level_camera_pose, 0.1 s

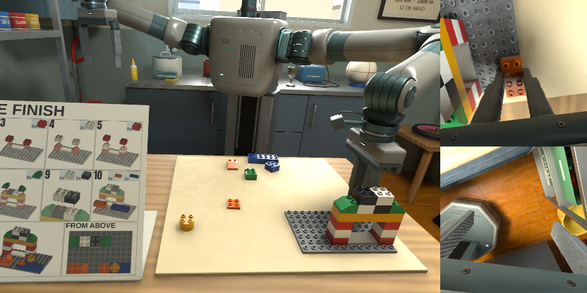R -402 128 991, 0 100 0, -90 0 44, 128. L 332 355 527, 1 100 0, -6 0 100, 30. Base. Camera 399, 2 39 92, 100 -5 0
R400532498500600500410500544128 L583589382501600500494500600030 B500500500

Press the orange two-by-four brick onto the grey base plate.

L583589382500600500494500600018
